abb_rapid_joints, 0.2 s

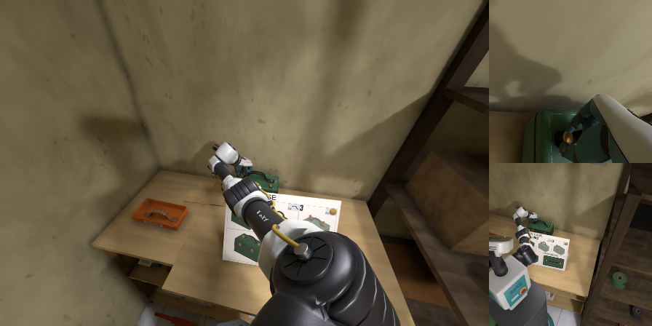R joints 50 32 25 -17 -70 80, 476 -663 945, 0 0 -100, -16 -99 0, 6, tips 14 31 124, 16 60 125, 7 45 62, -10 42 56, -22 42 51. Torso joints 451. Base. Head -54 37. Camera 42 -77 1568, 46 -65 -60, -81 -58 0
MoveAbsJ [49.8,31.8,25.1,-17.3,-70.3,80.3], vmax, fine, tool0;
g_MoveTo 5.8;
Set_thumb [14.1,31.4,124.4];
Set_index [15.7,59.7,125.0];
Set_middle [6.8,44.8,62.4];
Set_ring [-10.4,41.9,56.3];
Set_little [-22.0,42.0,50.8];
Set_torso [451.3];
Set_base [0.0,0.0,0.0];
Set_head [-54.5,36.7];

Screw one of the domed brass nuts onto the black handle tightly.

MoveAbsJ [46.9,32.5,30.1,-14.5,-70.6,77.0], vmax, fine, tool0;
g_MoveTo 4.5;
Set_thumb [13.6,30.4,124.5];
Set_index [15.7,60.8,125.5];
Set_middle [6.8,44.3,62.9];
Set_ring [-10.5,41.8,56.8];
Set_little [-22.0,40.9,50.8];
